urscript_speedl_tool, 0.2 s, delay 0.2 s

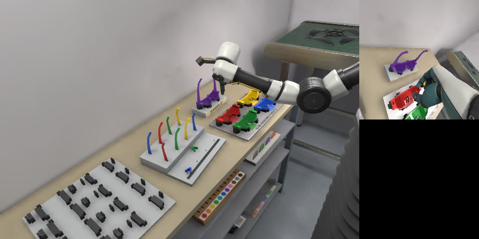R 139 527 971, 0 100 0, 9 0 100, 5, tips 15 32 124, 16 60 125, 6 43 74, -10 40 66, -22 39 60. Base. Camera 697, -5 56 82, 100 9 0

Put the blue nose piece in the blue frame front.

speedl(in_tool([0.000, -0.001, -0.002, 0.00, 0.00, 0.00]), a=5)
rq_move(255)
set_thumb([0.005, 0.021, -0.006])
set_index([0.007, -0.029, -0.007])
set_middle([0.001, -0.001, -0.017])
set_ring([0.000, 0.000, -0.015])
set_little([0.004, 0.000, -0.010])
set_base([0.001, 0.003, 0.00])
